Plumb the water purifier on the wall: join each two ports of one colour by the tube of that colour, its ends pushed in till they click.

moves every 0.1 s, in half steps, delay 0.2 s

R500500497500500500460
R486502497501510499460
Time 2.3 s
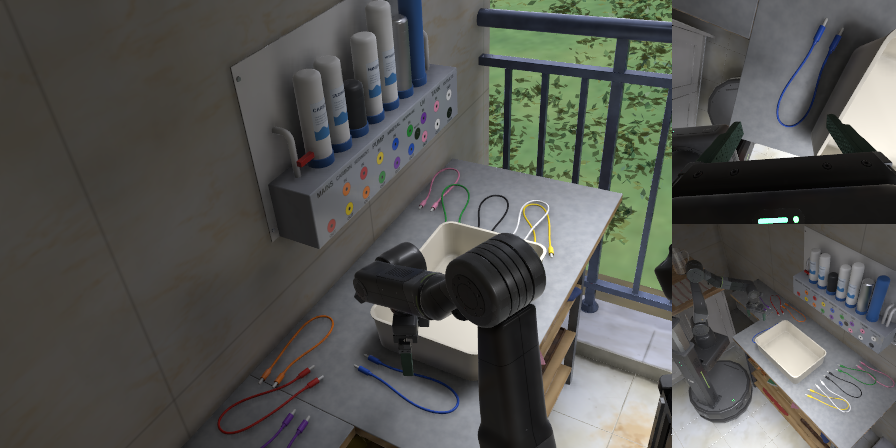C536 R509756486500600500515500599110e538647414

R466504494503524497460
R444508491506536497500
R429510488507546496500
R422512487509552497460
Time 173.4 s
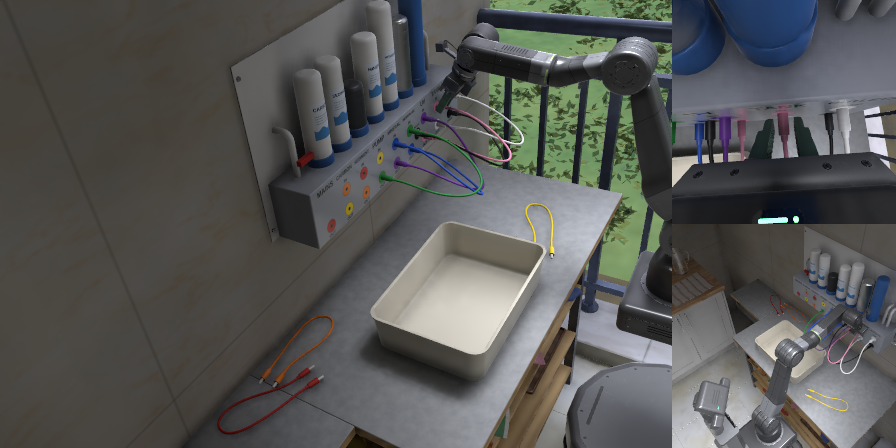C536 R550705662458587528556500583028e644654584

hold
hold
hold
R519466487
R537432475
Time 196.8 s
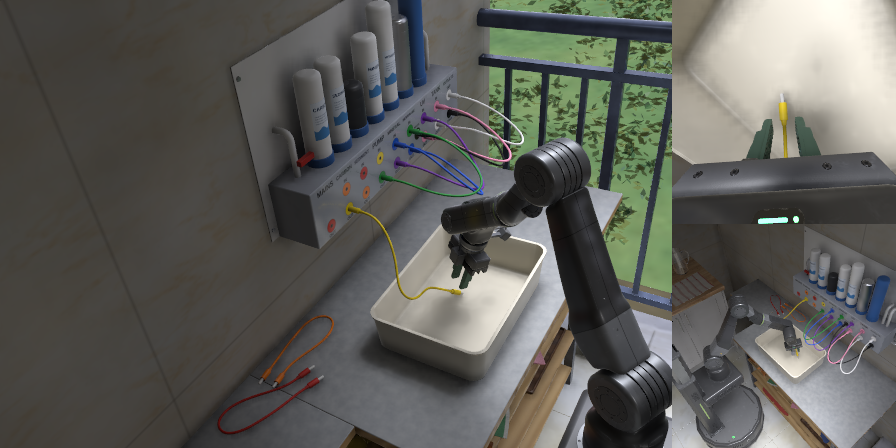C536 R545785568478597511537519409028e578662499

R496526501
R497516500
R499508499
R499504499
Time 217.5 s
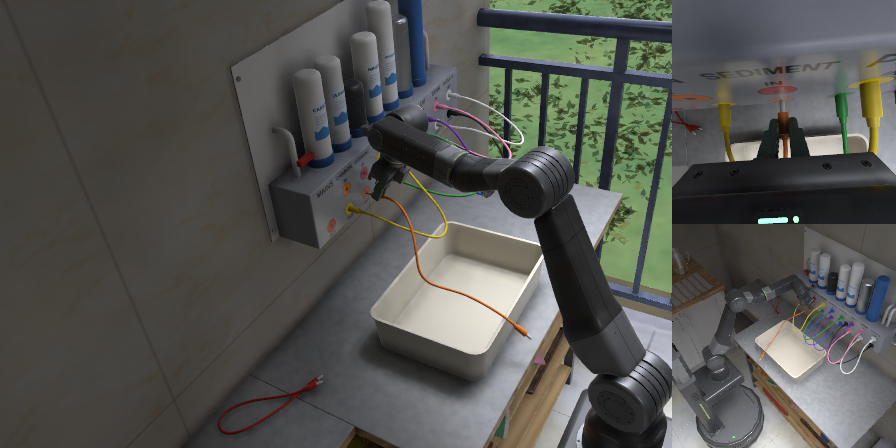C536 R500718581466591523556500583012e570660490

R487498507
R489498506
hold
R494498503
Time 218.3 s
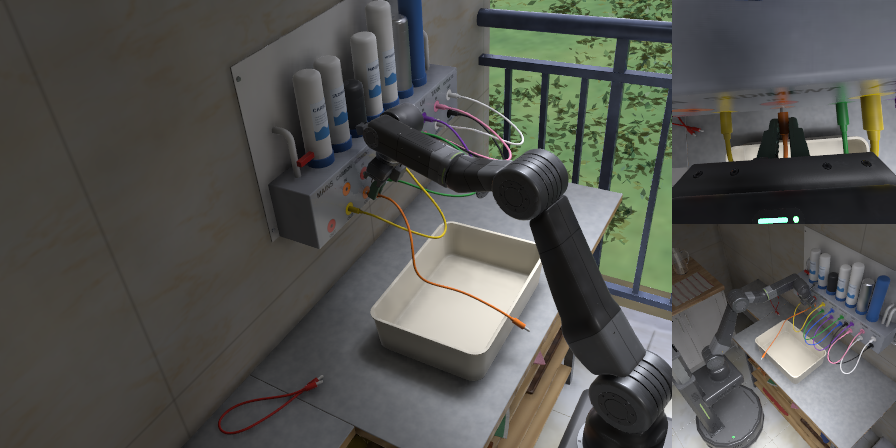C536 R498718582466591523556500583012e569662491

R477498514506500506500
R469498517506500509500
R464498521
R470498515506500509500
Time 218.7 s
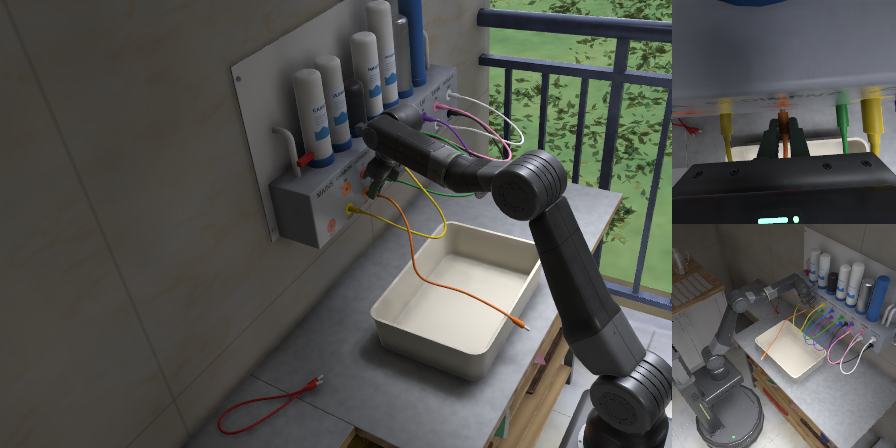C536 R497718583465591523555500583012e567663492

hold
hold
hold
R489498506504500504500
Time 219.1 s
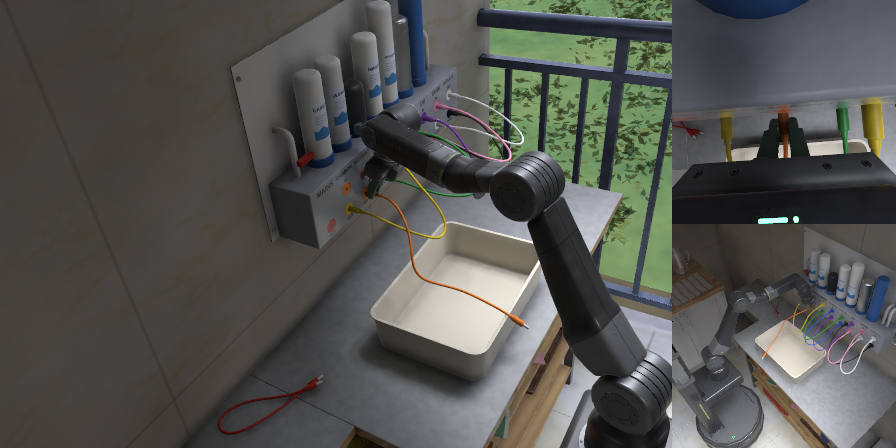C536 R497718583466591523556500583012e567663493

R503500497501500501500
R509500494
hold
R506498494
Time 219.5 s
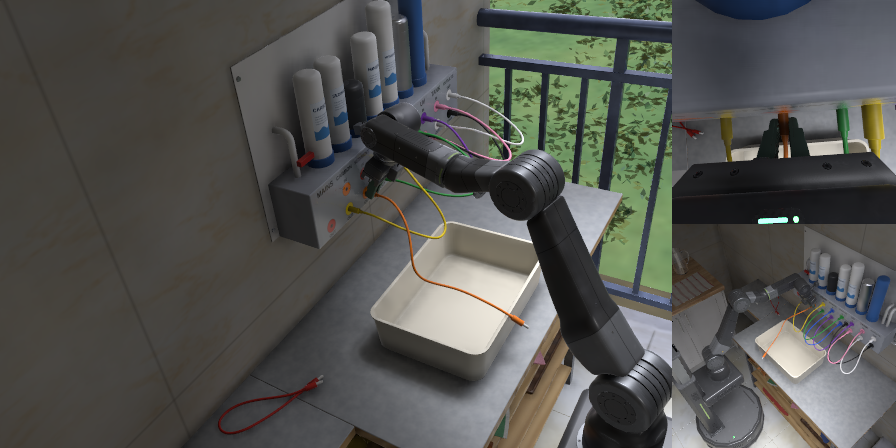C536 R496718583465591523556500583012e568662492

hold
hold
R504498496499500499516
R503498497
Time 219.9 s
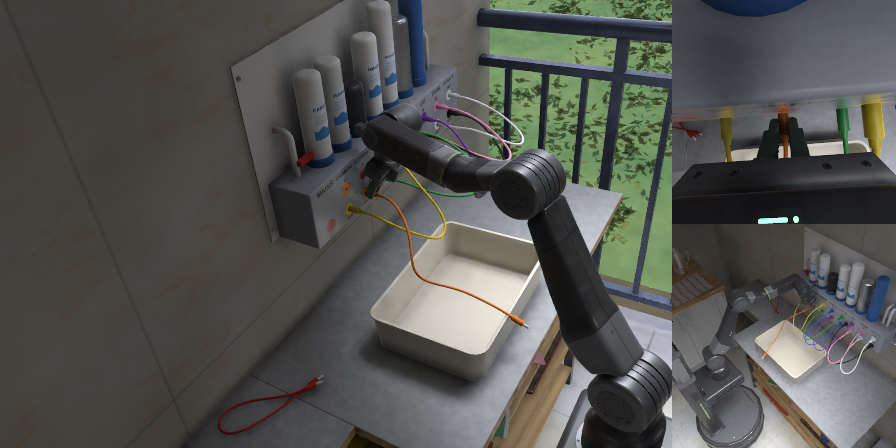C536 R496718583465591524556500583012e568662491

R501498499
hold
hold
hold
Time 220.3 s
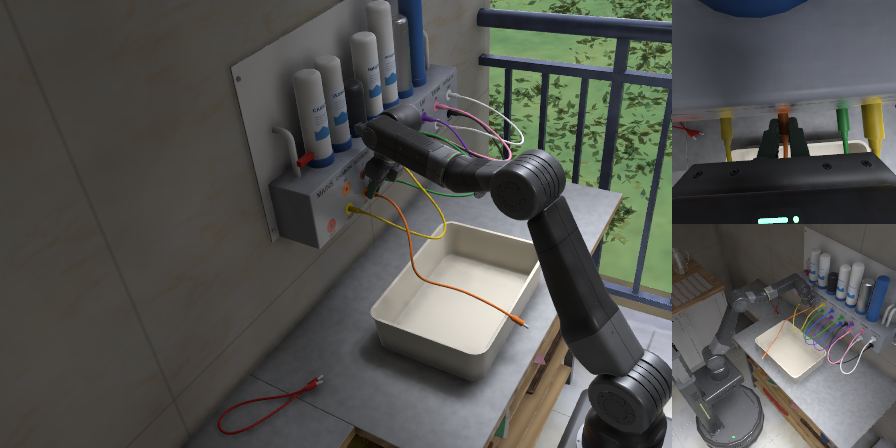C536 R496718583465591523556500583012e568662492

hold
hold
hold
hold
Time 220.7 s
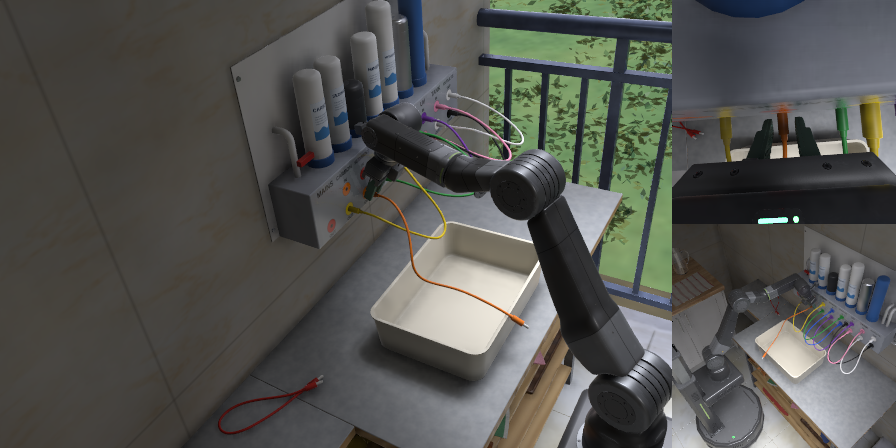C536 R497718583465591523556500583028e568662492

hold
R501500496
hold
R500498497
hold
R500498497
hold
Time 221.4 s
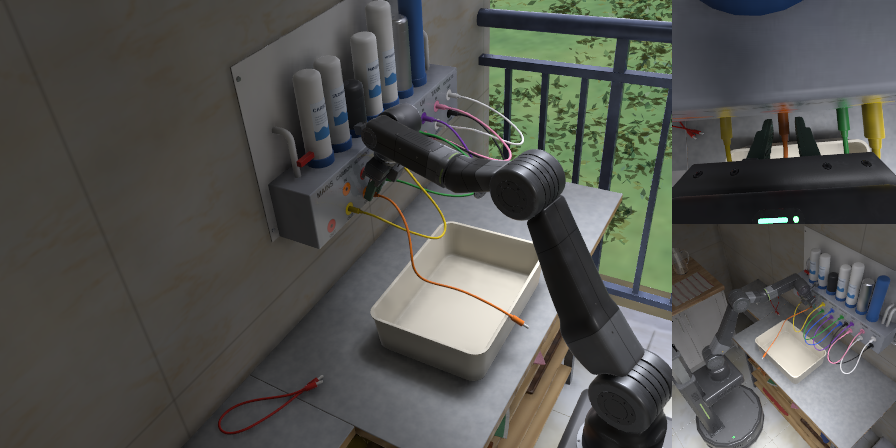C536 R497718583465591523556500583028e568662492

R509480492
R523446483499504501500
R546426469491516503500
R568430453477534505500
R580458444467552507500
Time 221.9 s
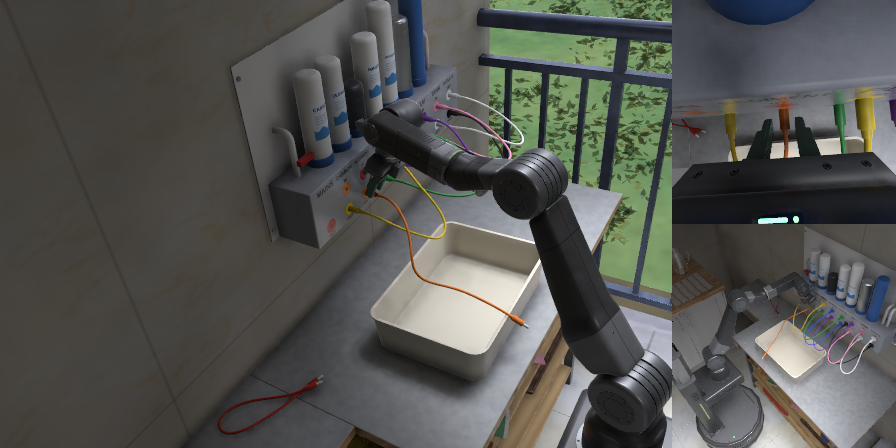C536 R500711581465591523558502581028e572659488

R580500444465566507500
R574532444465574507500
R576542443466578505500
R580546439469580503500
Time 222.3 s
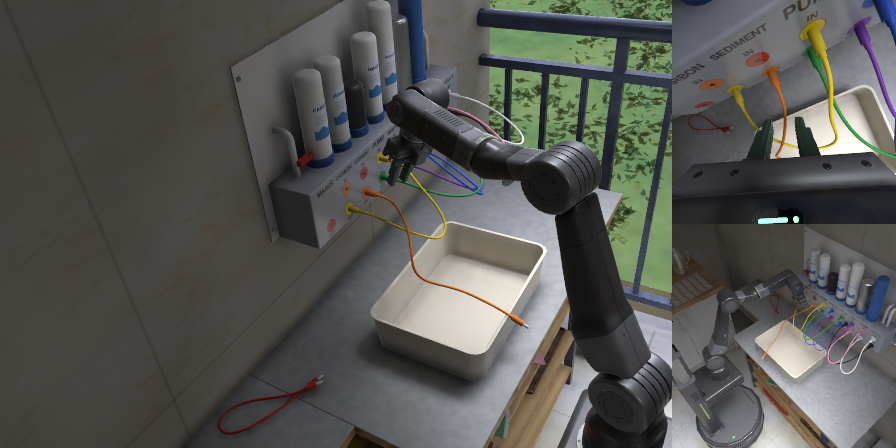C536 R516706569468594515585522547028e583652479

R580550436473582501500
R578556434475582500500
R574560433475582500500
R570564431476582498500
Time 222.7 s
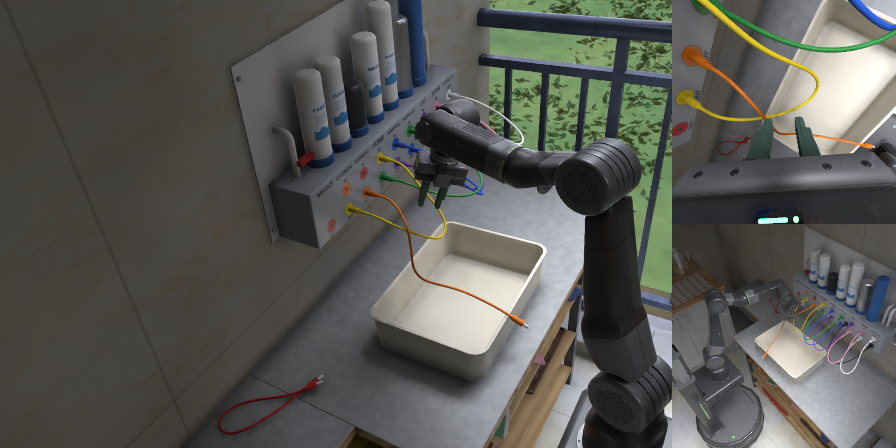C536 R533717555473596511594528483028e594647467

R569568430477582497500
R567570429477584497500
R564570428479586496500
R560570430482586493500
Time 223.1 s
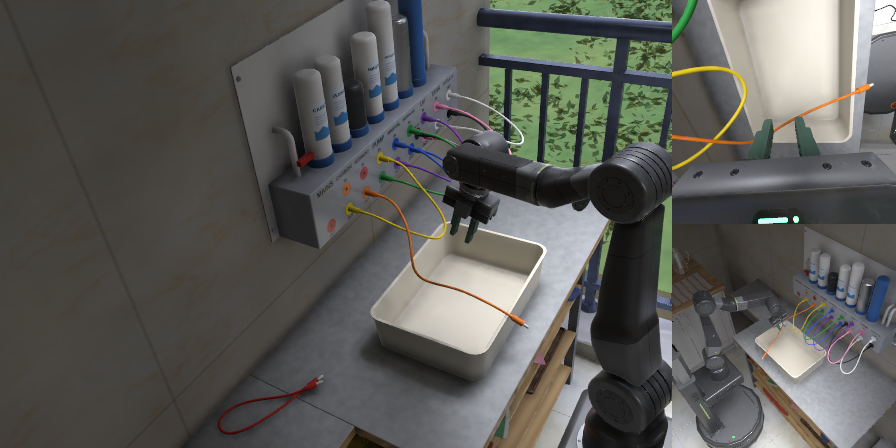C536 R549732540480598508565519427028e602645457

R556570431485584493500
R552570435486580491500
R544572442489576491500
R534574455492564491500
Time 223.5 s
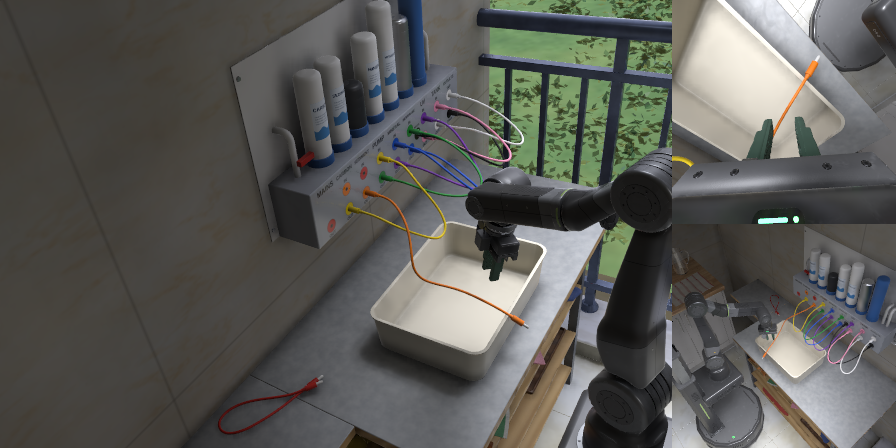C536 R562748525489599505507506400028e607644451

R523574466493546493500
R513566479496528496500
R507552490499514499500
R504532496
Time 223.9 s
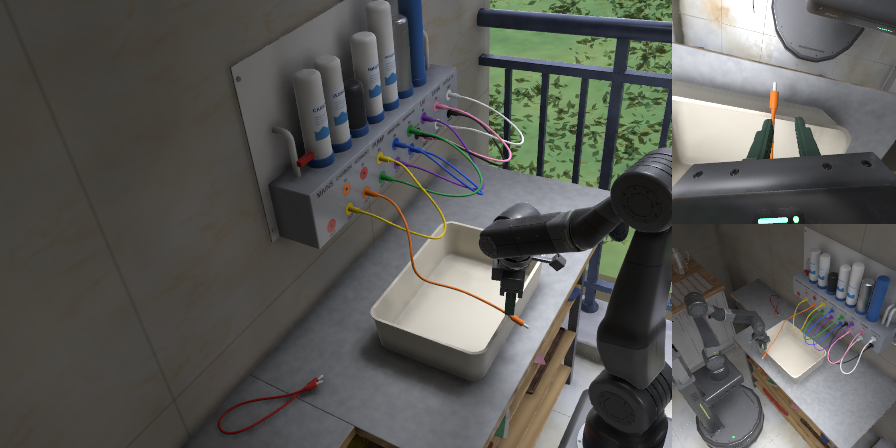C536 R569764516496600501465500406028e603644455

R501512499
hold
hold
hold
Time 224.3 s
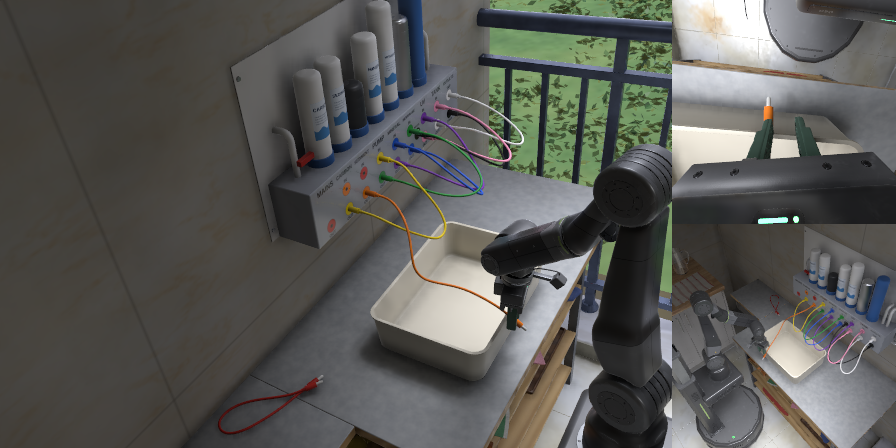C536 R569770515497600501462500408028e601645458

hold
R499502501
hold
R499500501
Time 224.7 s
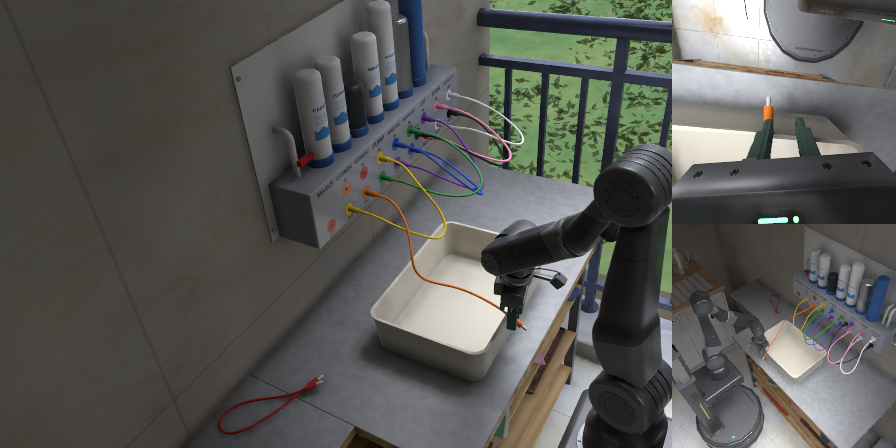C536 R569770515497600501462500408028e600645458

hold
hold
hold
hold
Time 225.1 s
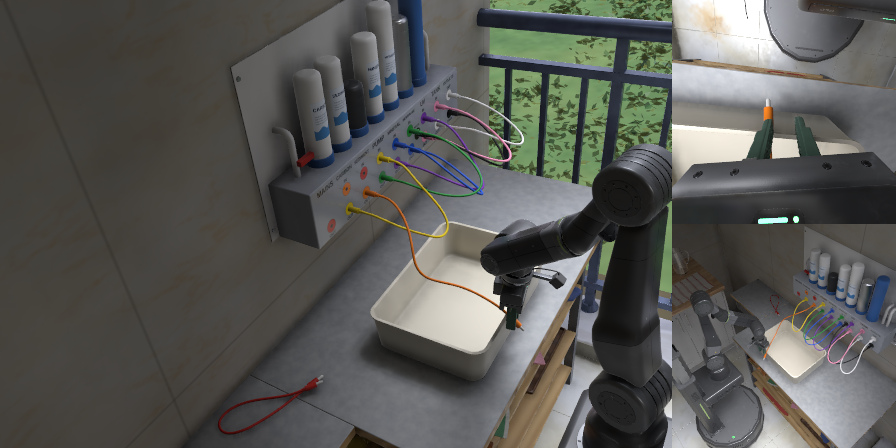C536 R569770515497600501462500408028e600645458

hold
hold
hold
R509498497499480496500
R518496493497458491500
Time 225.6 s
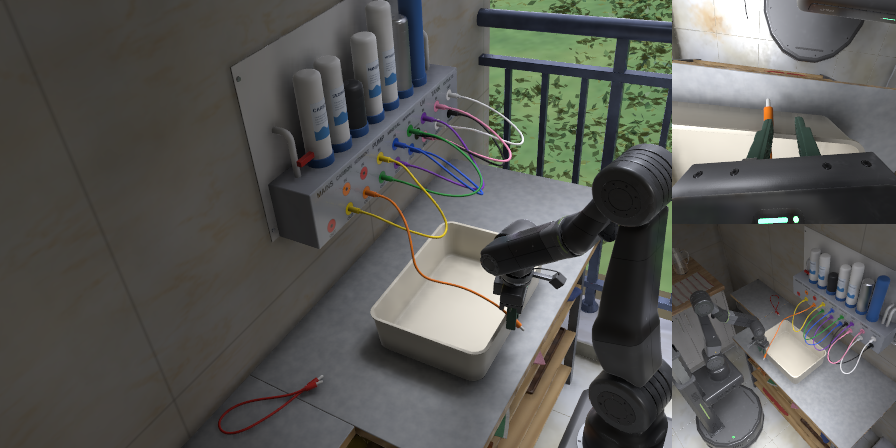C536 R569770515497600501462500408028e600645458

R524492493496442490500
R528490495494434489500
R528490497493430487500
R524492499492430486500
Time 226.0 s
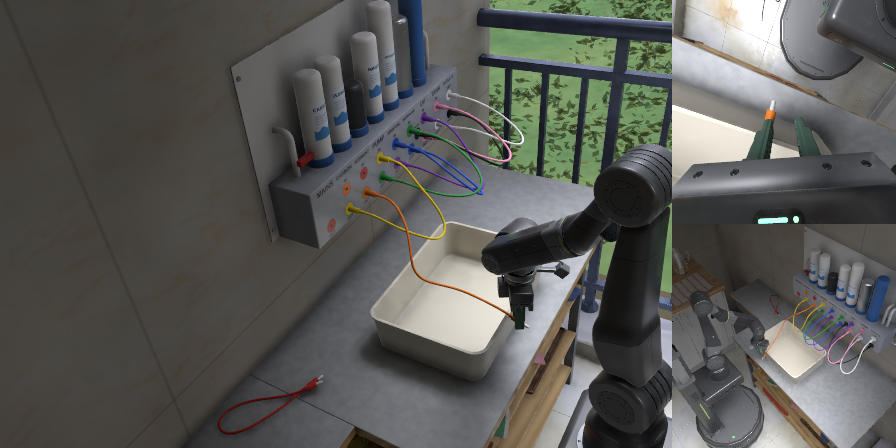C536 R574769514504600499502498400028e601645457

R523490500490430487500
R518490502487430487500
R517490503487430487500
R516490504487430487500
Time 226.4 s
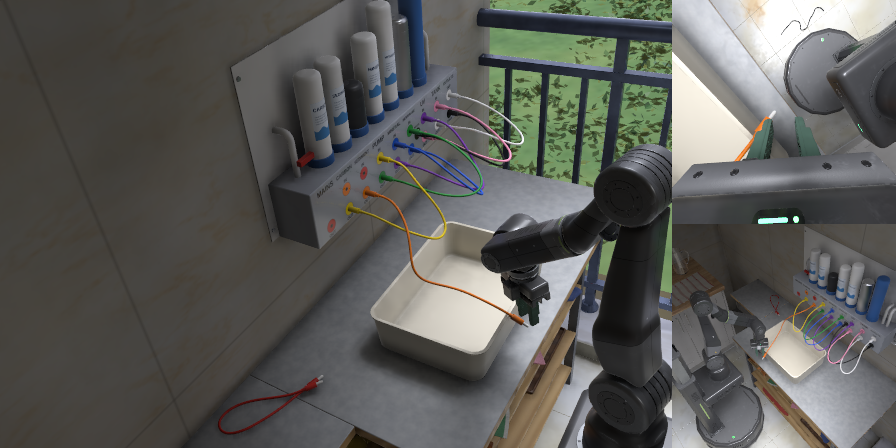C536 R579767514515599496553489416028e600645458

R514490506487430487500
R510492507486430486500
R507492507483430486500
R507492507483430486500
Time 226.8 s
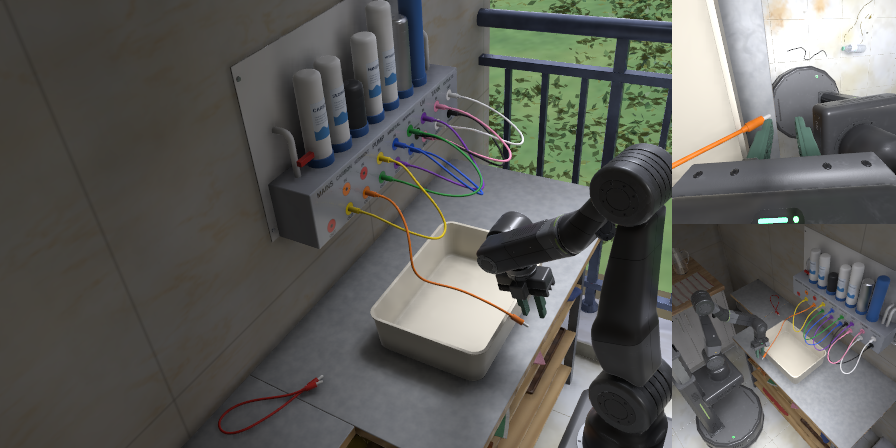C536 R582765516527596498586475456028e599645459

R506492506483432486500
R501494504483432486500
R499494504482432484500
R497496506479432484500
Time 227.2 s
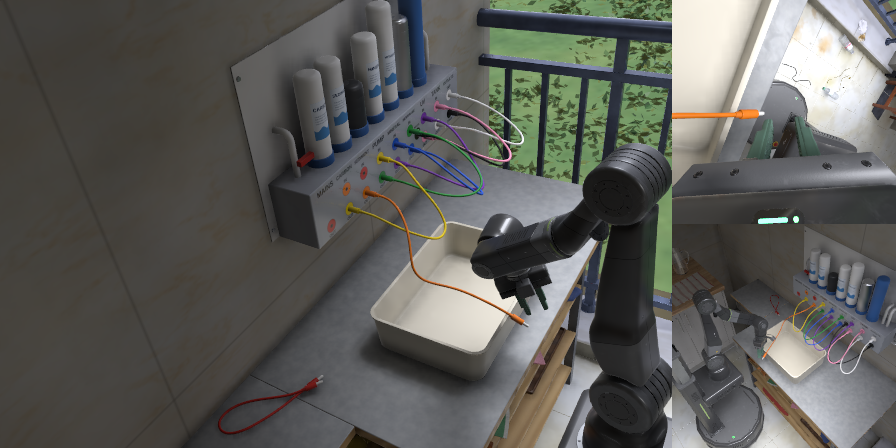C536 R583763517537593502592463510028e597645460

R496496504479432484500
R494496503482432484500
R493496501480434483500
R492498500479434481500
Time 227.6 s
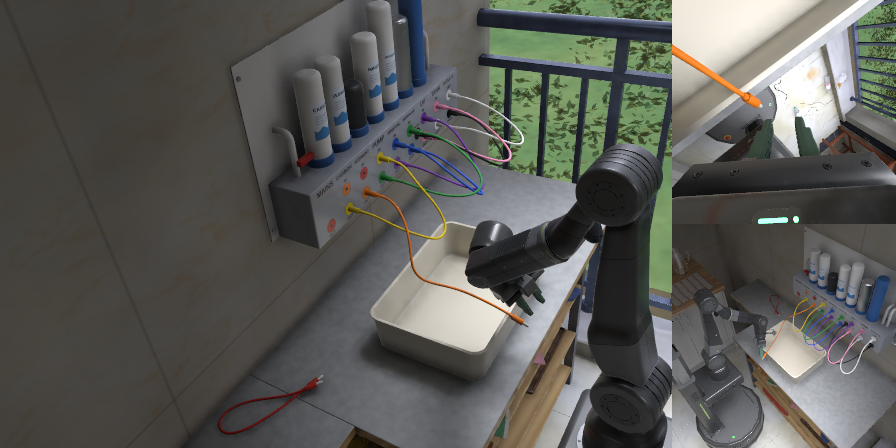C536 R582762518545589511569458559028e594646460

R492498500479434481500
R492498497479434481500
R490498496479434481500
R490498496479434481500
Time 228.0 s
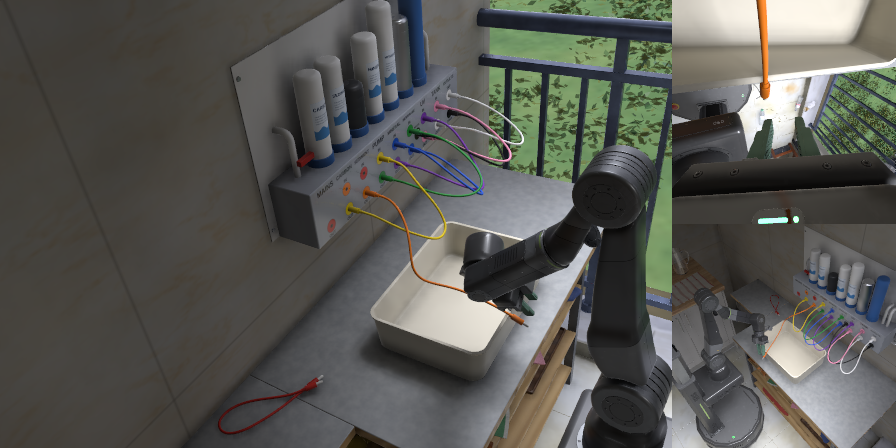C536 R580762518550584521524464590028e592646460

R492498494479436479500
R493498493480436477500
R492498491480436477500
R493500490479436476500
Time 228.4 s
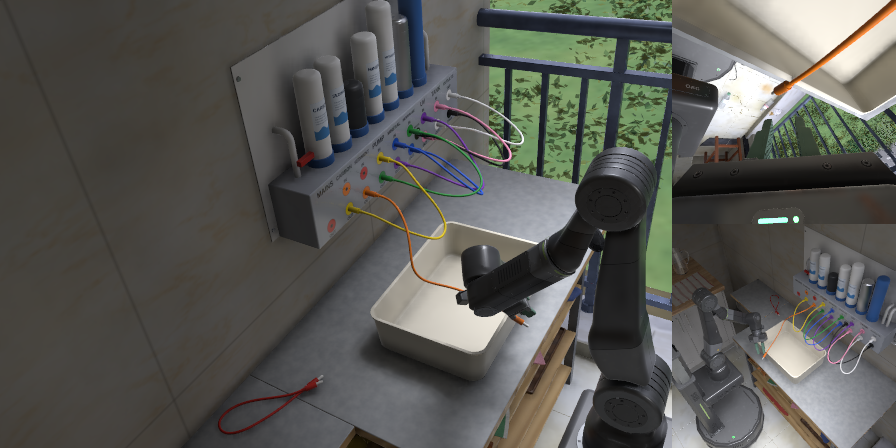C536 R578762517550580533471479594028e593646458

R493500490479436476500
R494500491479436476500
R494500491482436476500
R494500491483436474500
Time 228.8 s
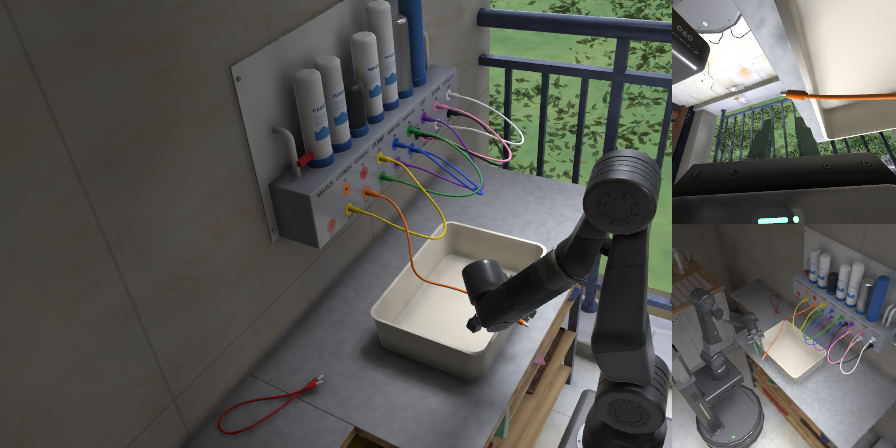C536 R576762515545578544428503569028e595645455

R494502491483434474500
R494504494483434474500
R493504496483436474500
R490504496485436476500
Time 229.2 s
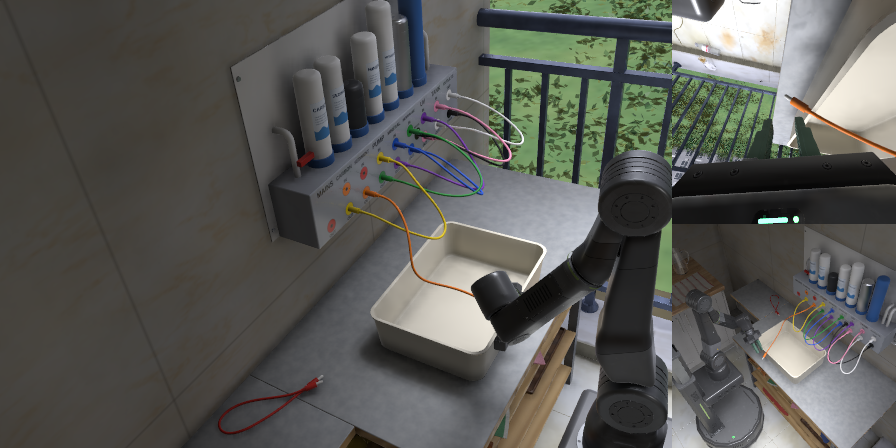C536 R575762514535576555407526524028e599644452

R487506496488436476500
R487508498489440477500
R486508500490448482500
R489506500492456486500
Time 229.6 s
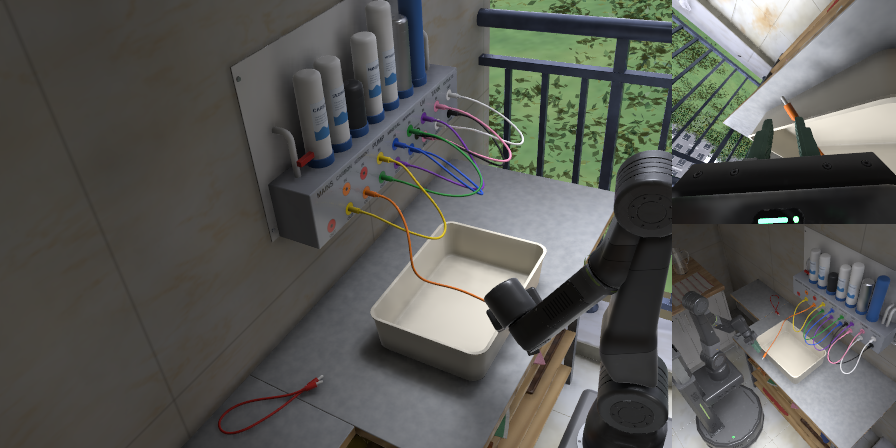C536 R572763513522577561413543476028e603644450

R492504500493468490500
R492504500496478493500
R494502500499488496500
hold
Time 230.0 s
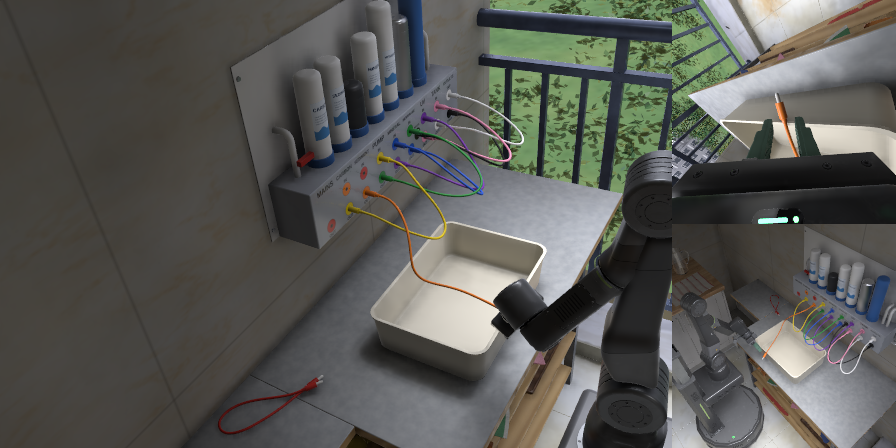C536 R570765513512578561427549452028e605644450

hold
hold
R503510511494504486500
R504520521488510470500
R503524525485512464500
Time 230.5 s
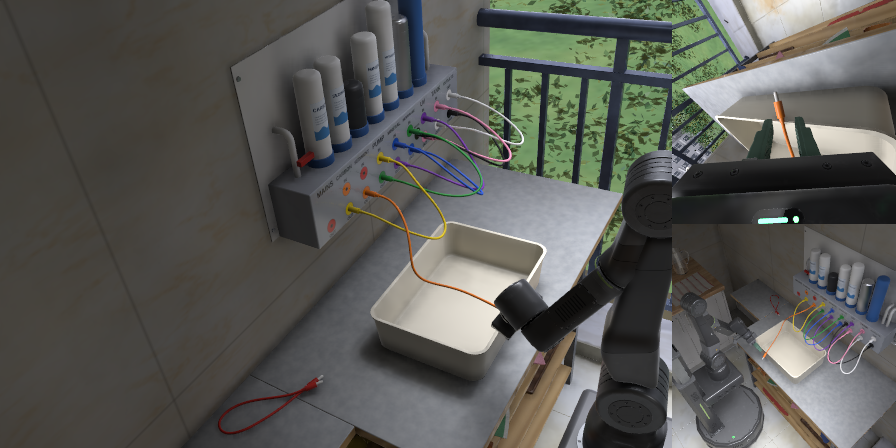C536 R570765513513578561428550451028e603644451

R505524523488510467500
R510526521492506480500
R513528519
R513522513
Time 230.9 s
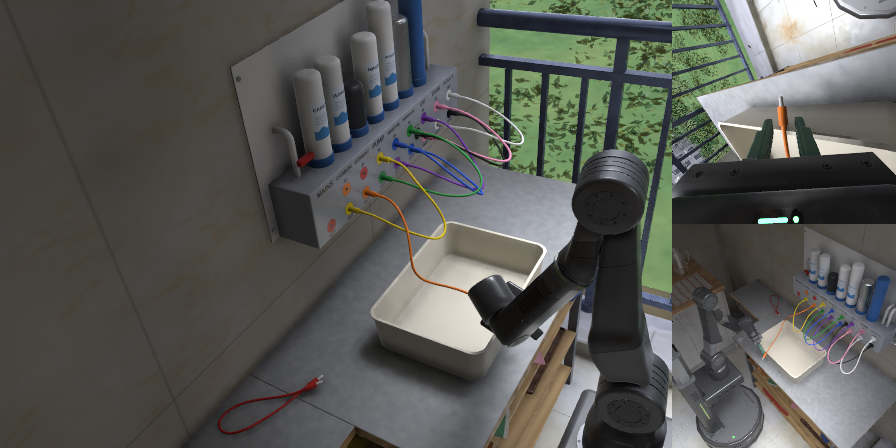C536 R571770518536578551438561451028e585647460

R508514509
R504508504
R503504503
R501500501
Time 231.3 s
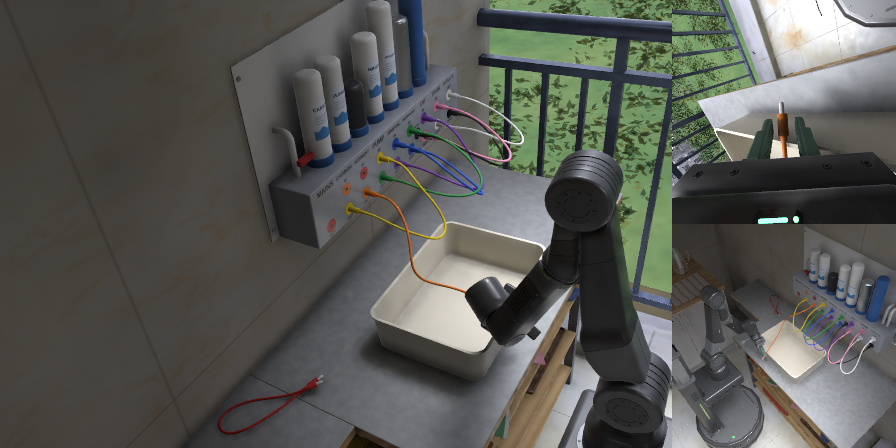C536 R573775521537578550438561450028e582649464

hold
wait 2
R500500500500500500472
hold
hold
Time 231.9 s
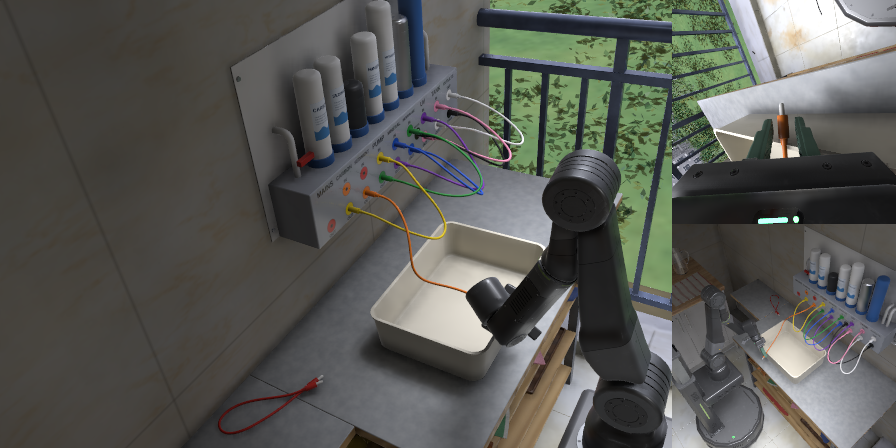C536 R574775522537578550438561450028e582649464

hold
hold
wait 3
R500470503503502500500
R499436507506506500500
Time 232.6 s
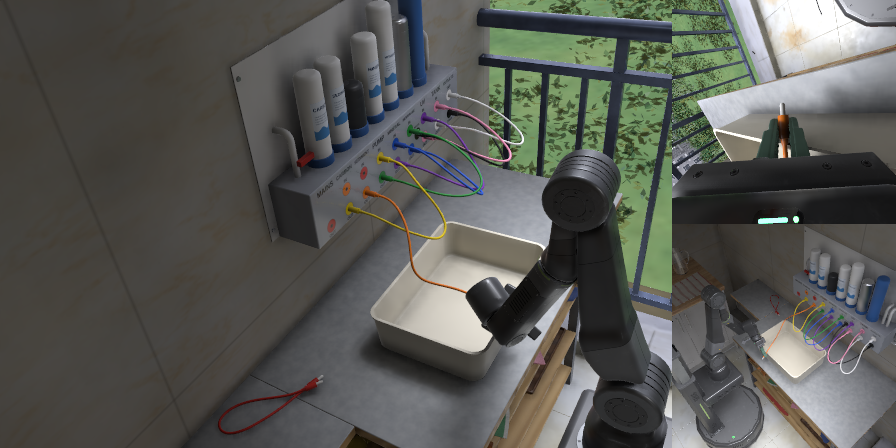C536 R573775522537578550438561450012e582649464

R497408506508514503500
R494390506510528507500
R482392507515548519500
R466406511524564530500
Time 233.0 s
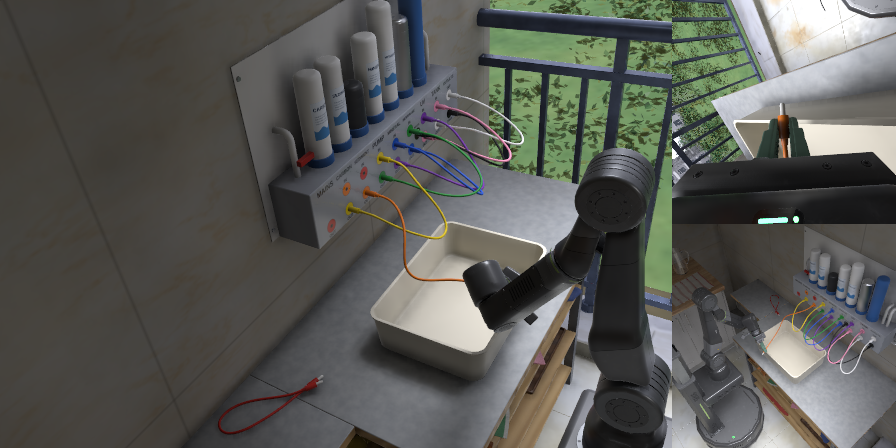C536 R573756523541577550431561462012e597645455

R452426517524566538500
R442442521522562545500
R436452523521558550500
R433456523518556550500
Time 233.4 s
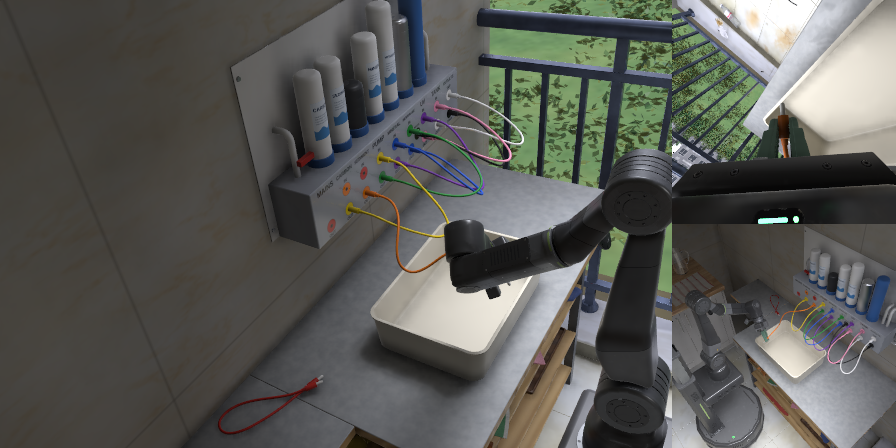C536 R563739526540581543409540510012e600644453

R435456525514554551500
R435456525509556552500
R436454526507558552500
R436454526505558551500
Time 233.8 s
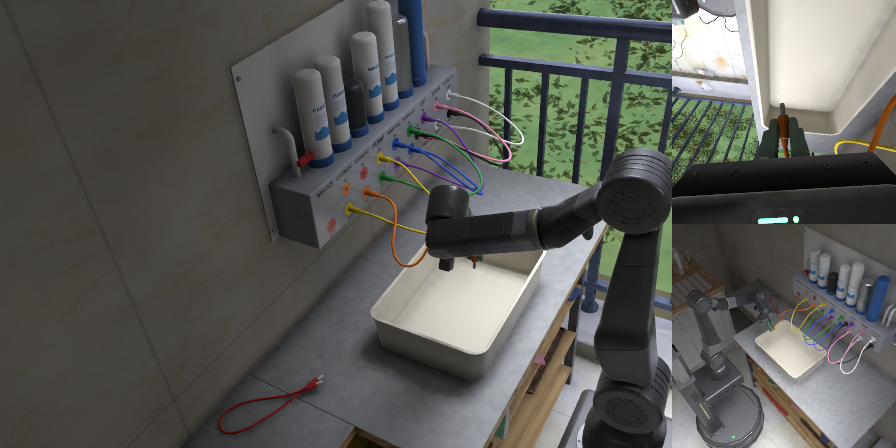C536 R548729532524589538414502552012e599645454

R438452528502558551500
R436450529500560551500
R437450531495562549500
R439452532494562548500
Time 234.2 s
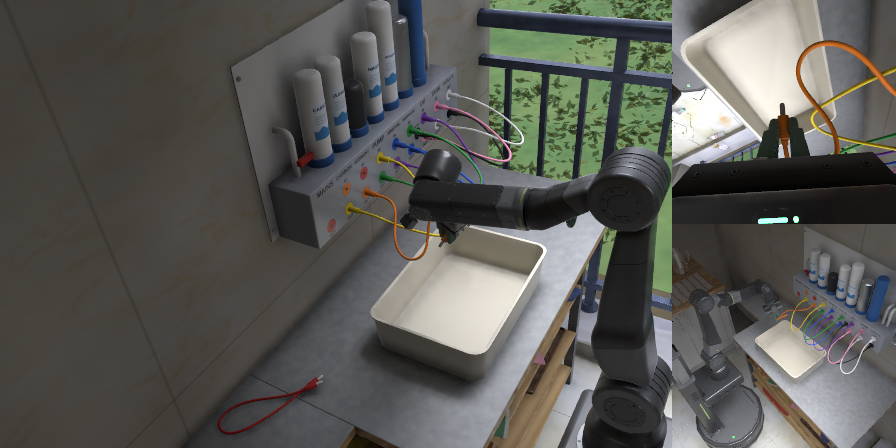C536 R534719538504594533452473583012e596645457

R440454533491560548500
R440456533490558549500
R440460533487558549500
R437464533484556549500
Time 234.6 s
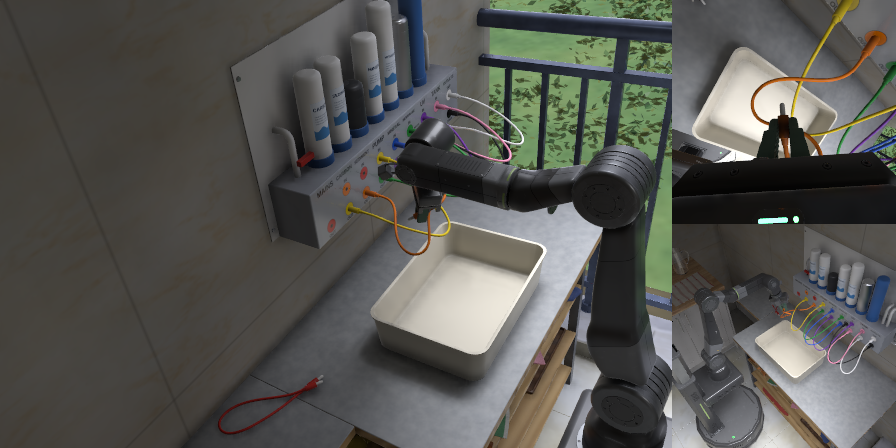C536 R521710545486595529499471596012e593646460

R429472539483550548500
R422482546484544544500
R426498545490530530500
R437510539494514517500
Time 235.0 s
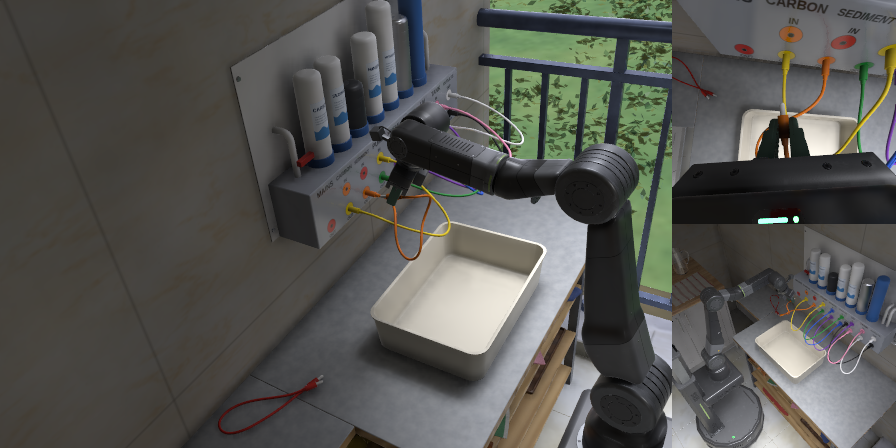C536 R504702555462588528549494587012e586648468

R454514528499506507500
R472512520500502503500
R487506507
hold
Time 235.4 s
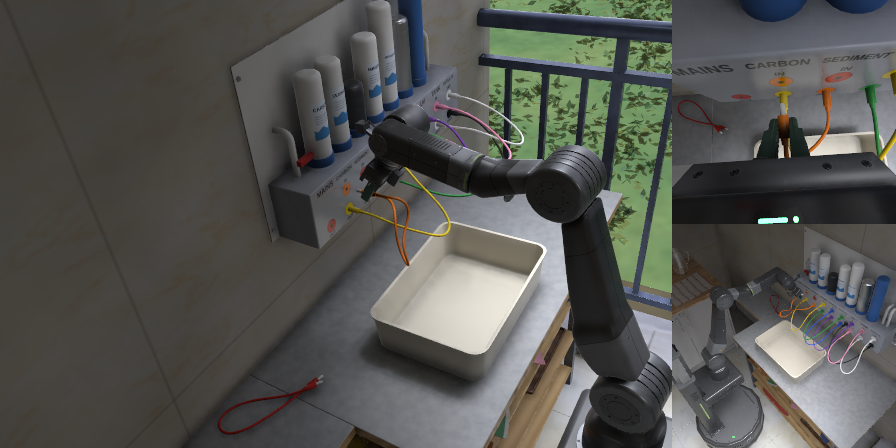C536 R493705562457586528555500583012e578652475

hold
hold
hold
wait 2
R503498497
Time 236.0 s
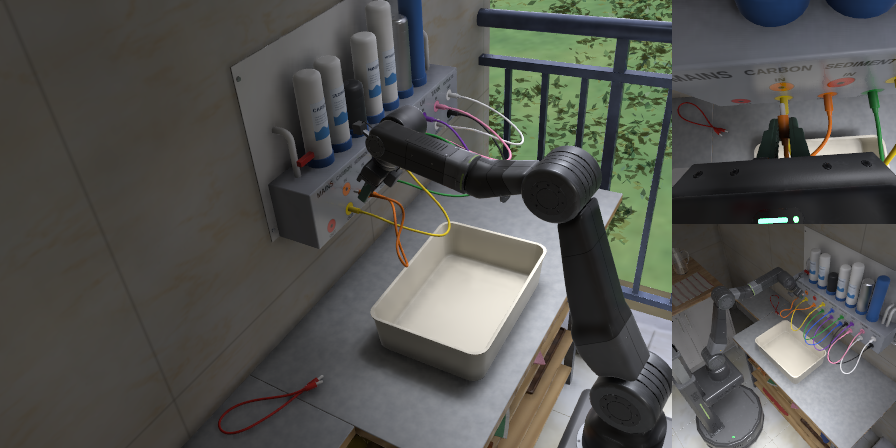C536 R493706562457586528555500584012e577652475

hold
R503498497
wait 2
R491498506500502500500
R480498514
R480500514
R486498508
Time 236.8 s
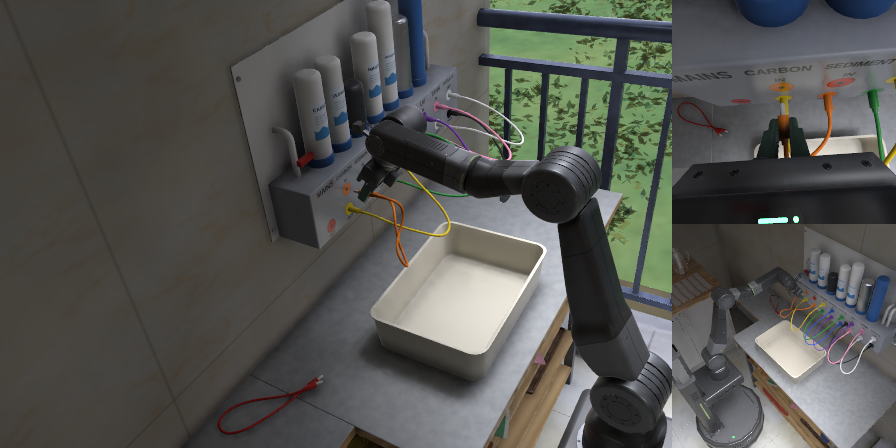C536 R492705563457586528555500583012e577653475

R489496506
R489498506501502501500
R490498507
R490496504501500501500
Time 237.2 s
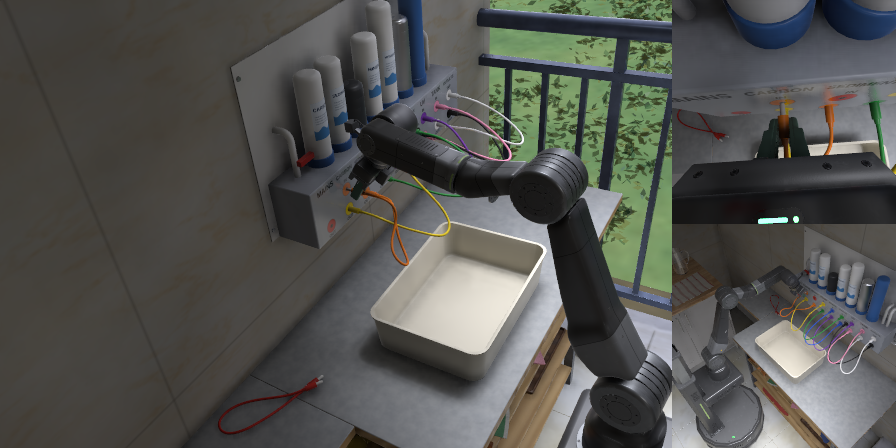C536 R488706566458586528556500583012e572655479

R493498504
hold
hold
R490496504503500503500
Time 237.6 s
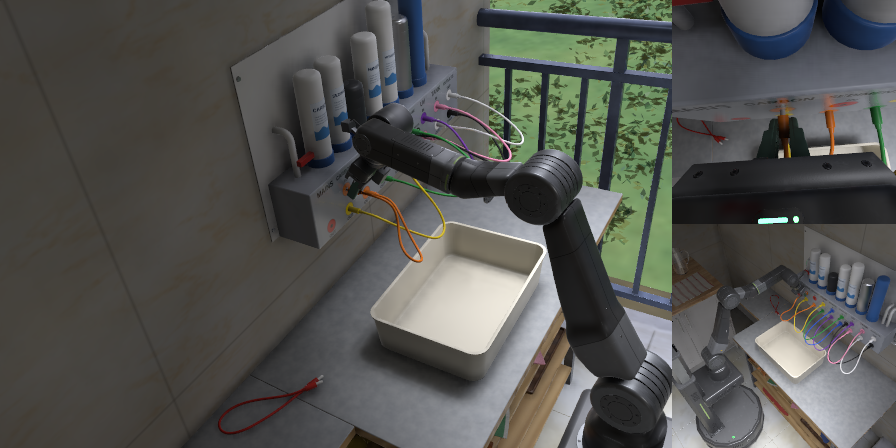C536 R486706567457586529556500583012e571656479

R482496510
R476496512503498506500
R472496517506498509500
R476496512
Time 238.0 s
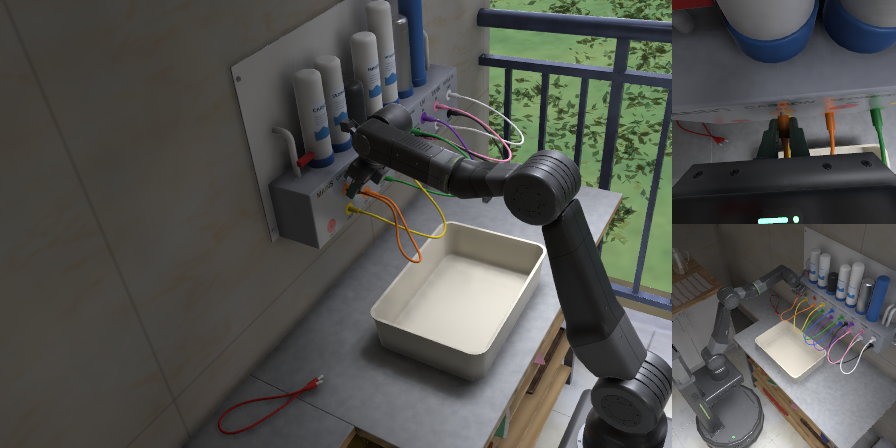C536 R485706568458586529556500583012e570657481

hold
hold
R493496504503500503500
R504496496500500500500
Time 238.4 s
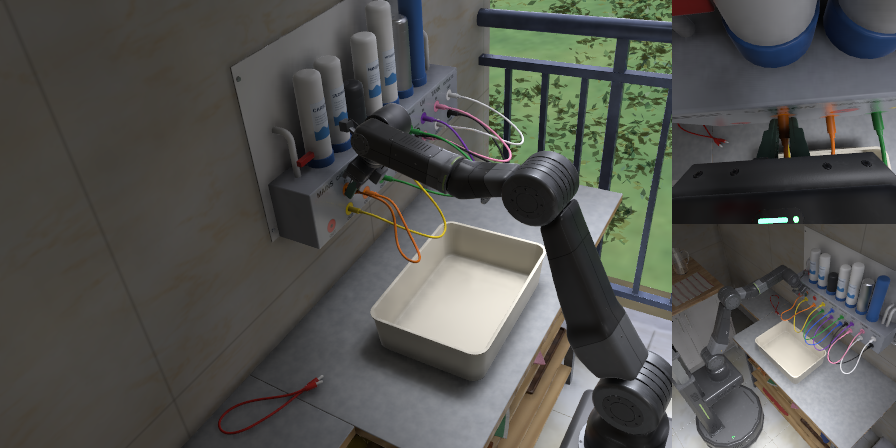C536 R485706568457585529556500583012e569657481

R509496494499500499500
R507496493
R507496493
hold
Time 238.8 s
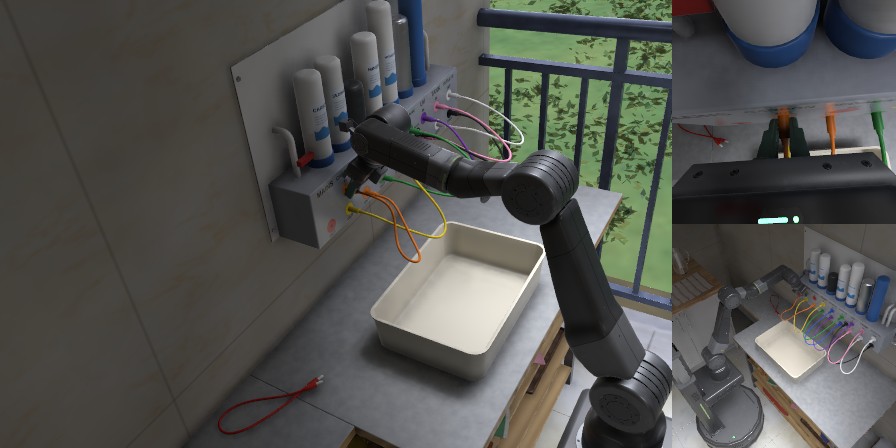C536 R485706568457586529556500583012e570656480

hold
R504496496501500499516
R503496497
hold
R503496497
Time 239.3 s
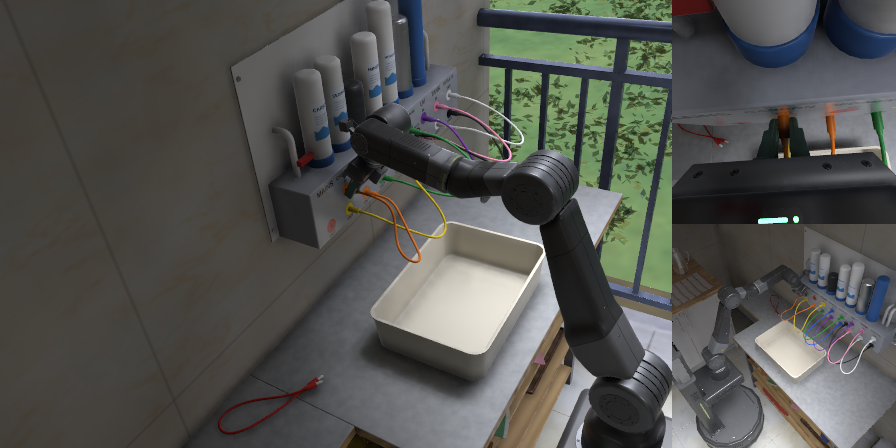C536 R485706568457586529556500583012e571656480

hold
hold
hold
hold
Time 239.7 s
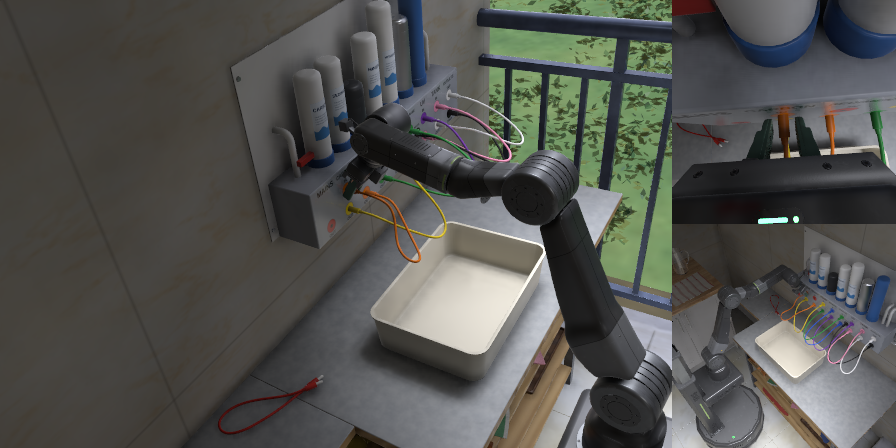C536 R485705568457586529556500583028e570656480

R514468486499502501500
R527438473494504503500
R529430455487512507500
R516448442480522511500
R495484441473530512500
